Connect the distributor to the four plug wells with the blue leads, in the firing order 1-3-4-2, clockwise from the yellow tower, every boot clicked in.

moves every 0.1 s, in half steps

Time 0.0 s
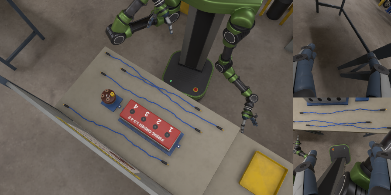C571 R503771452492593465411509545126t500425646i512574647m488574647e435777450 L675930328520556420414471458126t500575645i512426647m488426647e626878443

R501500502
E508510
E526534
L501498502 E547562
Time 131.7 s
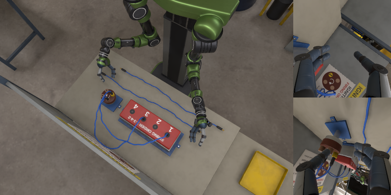C571 R412836404514573433572539558059t500461645i512538646m488538646e489837482 L554825290475534409535416459060t500539646i512462646m488462646e559836433

R495528528528490519500 L533544509524524461500
R495530528529488521500 L532550514527526462500
R495534531532488521500 L537554521532530458500
R496536532534488520500 L537558525534532459500
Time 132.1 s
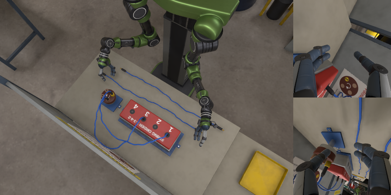C571 R410842409509584447563536569059t500461645i512538646m488538646e488837482 L559834293472553420508418443060t500539646i512462646m488462646e555837430

R494536533534488520500 L539558531539532458500
R494536533533486518500 L539558534541532461500
R494536533533486518500 L539556538542532463500
R493536532533486516500 L541554540543532464500
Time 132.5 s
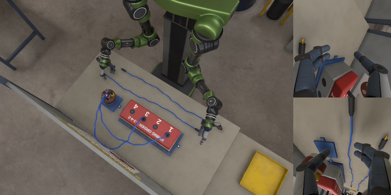C571 R409848415503593465554528579059t500461645i512538646m488538646e488837482 L565844298473575439479434428060t500539646i512462646m488462646e555838423

R495534531533486516500 L540552543545532466500
R496532530532486514500 L540548543545532466500
R496530530528486512500 L537544542542530470500
R497524524523488511500 L533536536537526476500
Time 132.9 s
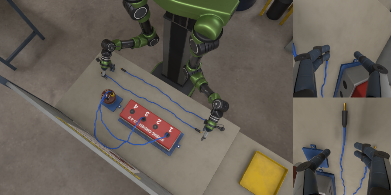C571 R408854420498598482545518587059t500461645i512538646m488538646e487837483 L572853306480591464455459421060t500539646i512462646m488462646e557839415

R497518520519490509500 L525528529529520482500
R498512514512494506500 L517516520521514488500
R500508510508496504500 L509508513513510494500
hold
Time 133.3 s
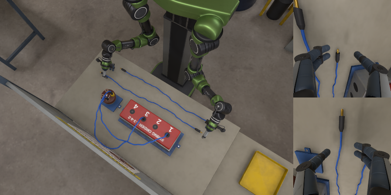C571 R408856422494599488541513590059t500461645i512538646m488538646e487837483 L574856309484596476446471421060t500539646i512462646m488462646e559839410

hold
hold
hold
hold
R498500501
L498500501
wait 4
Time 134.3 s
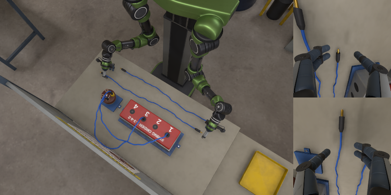C571 R408856422494599489541513590059t500461645i512538646m488538646e487837484 L574856309484596477446472421060t500539646i512462646m488462646e560839409

B494504500
B482511500
B468519500
B458525499
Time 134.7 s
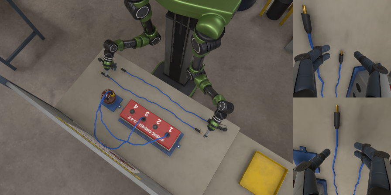C571 R413857425495599489541512590059t500461645i512538646m488538646e494837487 L580856312485596477446472421060t500539646i512462646m488462646e566839412

B454527499
R504496502500500500500 L504500502 B457525500
B467519500
B482511500
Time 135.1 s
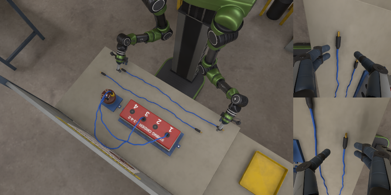C571 R434855434494599489541513590059t500461645i512538646m488538646e512837495 L600856321483596476446471421060t500539646i512462646m488462646e585839420

hold
hold
hold
hold
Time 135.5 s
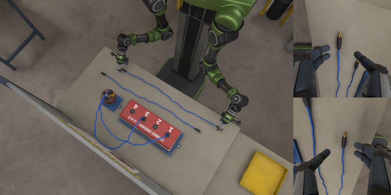C571 R433856434495599489541512590059t500461645i512538646m488538646e513837495 L599856320484596477446472421060t500539646i512462646m488462646e586839421

hold
hold
hold
hold
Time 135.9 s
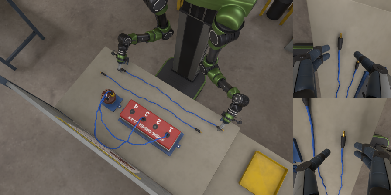C571 R434856434495599489541512590059t500461645i512538646m488538646e513837495 L601856321484596477446472421060t500539646i512462646m488462646e586839421

hold
hold
hold
Rt500501500i500499500m500499500 Lt500499500i500501500m500501500
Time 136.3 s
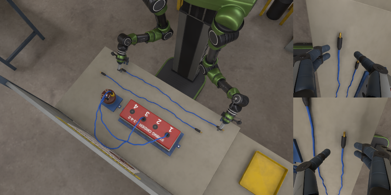C571 R434856434495599489541512590059t500461645i512538646m488538646e513837495 L600856321484596477446472421060t500539646i512462646m488462646e586839421

R501504502502500499500t500505500i500495500m500495500 L500504500503500498500t500495500i500505500m500505500
R500510500505500497500 L499510498510500493500
R498522497511500495500t500505500i500495500m500495500 L498520494520502486500t500495500i500505500m500505500
R495532496514500492500t500505500i500495500m500495500 L497528490529502479500t500495500i500505500m500505500
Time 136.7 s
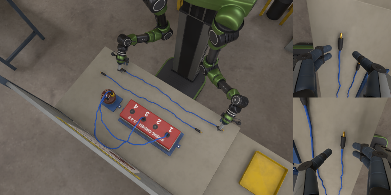C571 R434857434496600491542510590050t500466645i512533646m488533646e512837495 L600858321487597481445477420051t500534646i512466646m488467647e587839419

R495540496519500492500t500505500i500495500m500495500 L496536488534500476500t500495500i500505500m500505500
R498542497517500493500t500505500i500495500m500495500 L496538491533498477500t500495500i500505500m500505500
R499540498514500495500t500505500i500495500m500495500 L498538494524498483500t500494500i500505500m500505500
R500536500508500497500t500505500i500495500m500495500 L499534498515500490500t500494500i500505500m500505500
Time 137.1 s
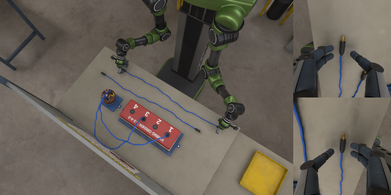C571 R433864433500600501542499591039t500472645i512528646m488528646e508838493 L600864319500600499443499418039t500528646i512472646m488472647e588839412

R500528503t500505500i500495500m500495500 L501526502t500494500i500505500m500505500
R500520503t500505500i500495500m500496500 L501518502t500494500i500504500m500505500
R500510503t500505500i500495500m500496500 Lt500494500i500504500m500505500
Rt500505500i500495500m500496500 Lt500494500i500504500m500505500
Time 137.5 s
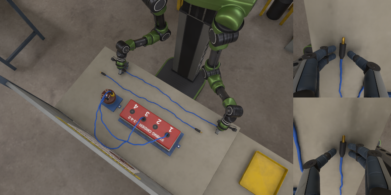C571 R433868433501600502542497591027t500478645i512522646m488523646e508838494 L600868319502600502443503418026t500521646i512477646m488478647e588839411

Rt500505500i500495500m500496500 Lt500494500i500504500m500505500
Rt500505500i500495500m500496500 Lt500494500i500504500m500505500
Rt500505500i500495500m500496500 Lt500495500i500504500m500505500
Rt500505500i500495500m500496500 Lt500495500i500504500m500505500
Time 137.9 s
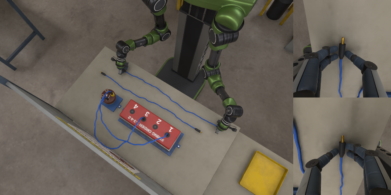C571 R433868433501600502542498591017t500483645i512516647m488518646e508838494 L600868319502600502443502418015t500515646i512482646m488484647e588839411

Rt500505500i500495500m500496500 Lt500495500i500504500m500505500
Rt500499500i500500499m500496500 Lt500499500i500504500m500500499
Ri500500499m500496500 Lt500493497i500504499m500505498
Rm500496500 Lt500481490i500513494m500515493
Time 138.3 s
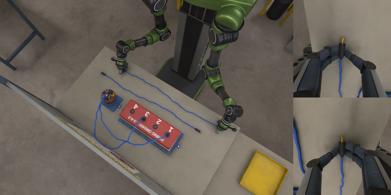C571 R433868433501600502542498591014t500484645i512516647m488514646e508838494 L600868319502600502443502418012t500513646i512484647m488485647e588839411

Rt500499500m500501500 Lt500470482i500522489m500524489
Rt500512496i500490497m500492497 Lt500469480i500525488m500527487
Rt500524488i500481492m500483492 Lt500470481
Rt500532481i500475488m500475487 Lt500471482
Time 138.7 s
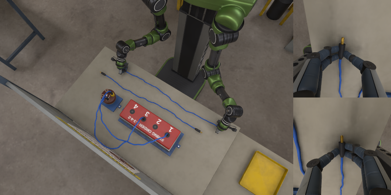C571 R433868433501600502542497591010t500486644i512514646m488512646e508838494 L600868319502600502443503418008t500510644i512485646m488486646e588839411

Rt500529482 Li500525488
Rt500528484i500475488m500475487
R501498502 L500498503
R501496502 L500496503
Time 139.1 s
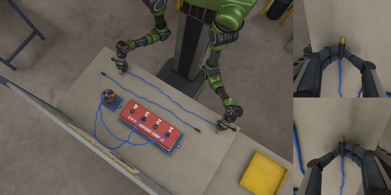C571 R433868433501600503542497591008t500488643i512514646m488513646e508838494 L600868319502600502443503418008t500510644i512485646m488486646e588839411

R502488499499502498500 L495488503
R502478496 L488476504497500502500
R501466492493504497500 L472462502491498509500
R498460487489508495500 L451450503483498514500
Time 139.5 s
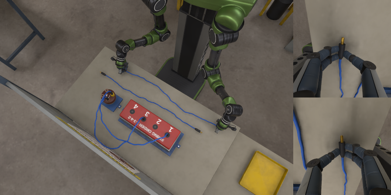C571 R434865432502600501543498590008t500488643i512514646m488513646e507838493 L597864319499600500444499417008t500510644i512485646m488486646e588839412

R495456479483512493500 L425442504476498525500
R490456473477516489500 L400438505469496532500
R486458466472520488500 L383434505466496542500
R483460463468522486500t500527485i500475487m500474486 L371432505463496548500
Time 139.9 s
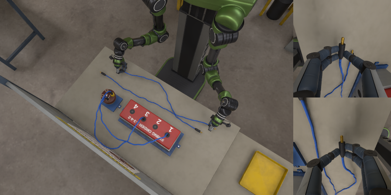C571 R432858427507599488552507585008t500488643i512514646m488513646e504839491 L581854319482597483448476418008t500510644i512485646m488486646e586839419

R482460461467522484500 L367430509463496551500
R481460459466522483500 L363430511465496554500
R483460458466522480500 L366430515466496556500
R482460461466522480500 L367430516468496559500t500472483i500525487m500527486
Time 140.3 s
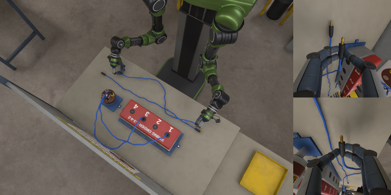C571 R429851419514594468563517576008t500488643i512514646m488512646e501839488 L558842320456582464461446425008t500510644i512485646m488486646e585839431

R482458461464520481500 L369430519471496560500
R481456462464520481500 L371430523474496563500
R482456461466520480500 L375434528476496563500
R479456461465520478500 L378438532482494564500
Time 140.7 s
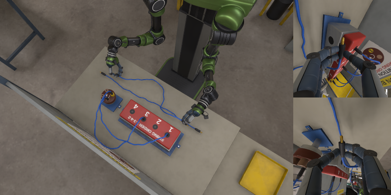C571 R426844412519583448573522564008t500488643i512514646m488513646e498839486 L536830323433557452485427434008t500511644i512485646m488486646e588837442

R481456462464518477500 L382446537488492563500
R481456462464518477500 L387452541495488562500
R482456464467516477500 L395458543498488560500
R482460468471514479500 L407468542501490553500
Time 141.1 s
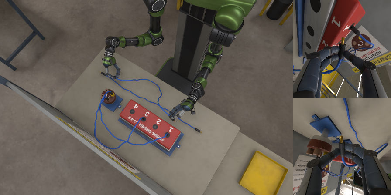C571 R422837405524569431582524552008t500488643i512514646m488513646e495839485 L517822329421530446515424436008t500511644i512485646m488486646e597835445

R486464473472512481500 L417472539504490547500
R486466473473512480500 L417476539510488545500
R484462470471514479500 L412478543514486547500
R481460467468514476500 L407482549520484549500
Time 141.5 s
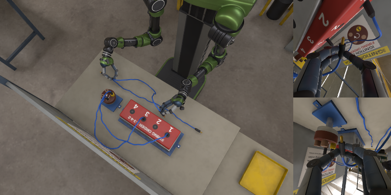C571 R420830400525554420588521542008t500488643i512514646m488513646e493839484 L503818335420511442538435434008t500511644i512485646m488486646e603836439

R480458465467514474500t500526486i500475487m500473485 L403484554526480550500
R481458467466512473500 L403486557532478548500
R480458468467512474500 L402490559537476545500
R481460469467512474500 L405490560539474541500
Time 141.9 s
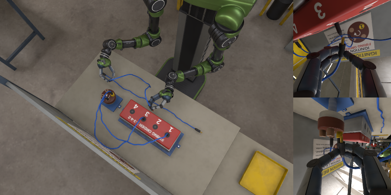C571 R416823394526534410593514532008t500487643i512514646m488512646e491839483 L486816344426501433562461432008t500511644i512485646m488486646e597838427

R481460469468510476500 L408490560542472539500
R481462469473508475500 L413490557545472532500t500472484i500525487m500528486
R478466469478506476500 L417490549547472525500
R477472467490502475500 L426492533549472514500
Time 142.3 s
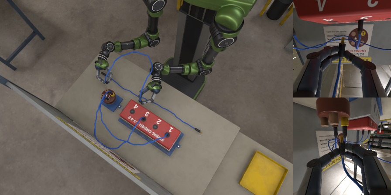C571 R412817389526516405596505527008t500487643i512514646m488512646e489839482 L472815353437506422577490437008t500511644i512485646m488486646e578839420

R476480463504498475500 L434492515551474503500
R473486458520494473500 L447494494552480490500
R470494455536492472500 L455496475554488479500
R469496453545496470500 L463496462552494470500
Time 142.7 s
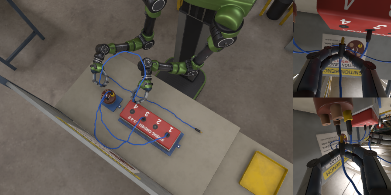C571 R408816382532522408595487529008t500487643i512514646m488512646e478837476 L463815352448533421584503445008t500511644i512485646m488486646e556834417

R470498455550500467500 L469496456551500469500
R473498458548506471500 L473496455547504469500
R478498462543508474500 L477496460539506472500
R484498470531508488500 L482496468528506480500
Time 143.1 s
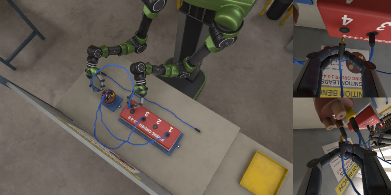C571 R403816375535540415591464521008t500487643i512514646m488512646e464832466 L457816345454560434583502445008t500511644i512485646m488486646e541827411

R491496477514502502500 L487496478510504490500
R500496486498498518500 L492496486495502503500
R506492491484492533500 L498496494480500514500
R511492495475492545500 L502496499472500520500
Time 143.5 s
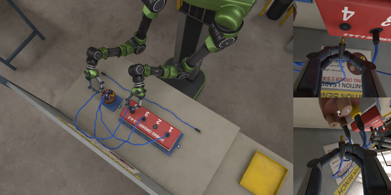C571 R402816372532543415594474522008t500487643i512514646m488512646e463831464 L456815342453558433583502444008t500511644i512485646m488486646e539826409

R512492496472492550500 L504496502467500523500
R512494499472496547500 L503496500469502522500
R510494500476498539500 L503496500472502520500
R507494500481500528500 L503498500479502515500
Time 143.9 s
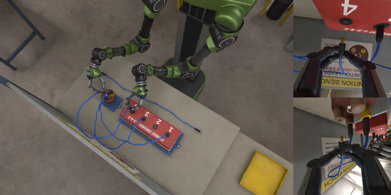C571 R403815372524537410596502527008t500487643i512514646m488512646e470834468 L456814342447540425582502443008t500511644i512485646m488486646e546830412

R507496500487500519500 L503498500485502510500
Lt500473485i500526487
hold
hold
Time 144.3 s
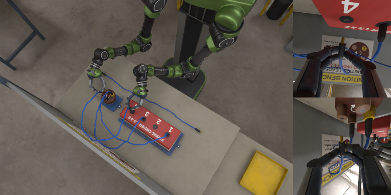C571 R403815371522535409596509527008t500487643i512514646m488512646e473835470 L456814342445535424582502442008t500511644i512485646m488486646e548831413

hold
hold
hold
R504496499 L507498500
Rt500526487i500474487m500473485
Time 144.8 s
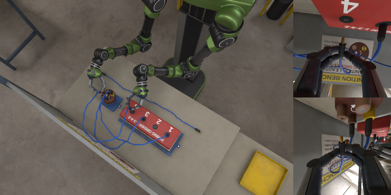C571 R404815371522535409596509526008t500487643i512514646m488512646e473835470 L456814342445535424582502442008t500511644i512485646m488486646e548831413

hold
R504498499
hold
hold
